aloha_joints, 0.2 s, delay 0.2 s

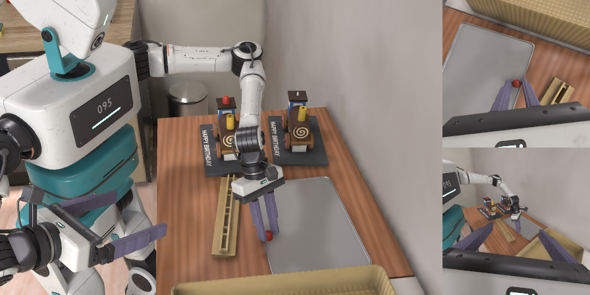R joints 28 50 16 112 -61 92 -35, 400 -222 319, 21 91 -35, 98 -21 4, 128. L joints 89 35 -102 101 -107 64 45, 531 107 26, 30 -15 -94, -43 -90 0, 30. Torso joints 375. Base. Camera 846 -671 929, -40 69 -60, 87 49 -2
[1.558, 0.615, -1.776, 1.756, -1.866, 1.109, 0.787, 0.24, 0.486, 0.867, 0.271, 1.961, -1.064, 1.605, -0.614, 1.00, 0.375, 0.000, 0.000, 0.000]

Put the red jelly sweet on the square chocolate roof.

[1.558, 0.614, -1.783, 1.756, -1.869, 1.102, 0.790, 0.17, 0.490, 0.869, 0.269, 1.960, -1.063, 1.605, -0.612, 1.00, 0.374, 0.000, 0.000, 0.000]
